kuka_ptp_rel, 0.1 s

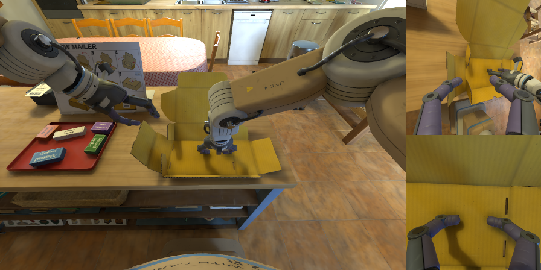R joints 108 -8 -124 88 -57 1 -84, 440 -50 2, 29 -1 -96, 0 -100 1, 45, tips 0 -31 130, 0 31 130. L joints 130 44 -111 121 -53 11 -93, 421 168 194, 34 -40 -85, 0 -91 42, 52, tips 0 40 146, 0 -30 147. Torso joints 466. Base. Head 0 48. Camera 100 1 484, 67 0 -74, 0 -100 0

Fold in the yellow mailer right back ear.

R: GRIP(53.5)
L: GRIP(38.4)
L: SET_thumb({thumb_x 0.0, thumb_y -3.8, thumb_z 0.0})
L: SET_index({index_x 0.0, index_y 2.7, index_z 0.0})
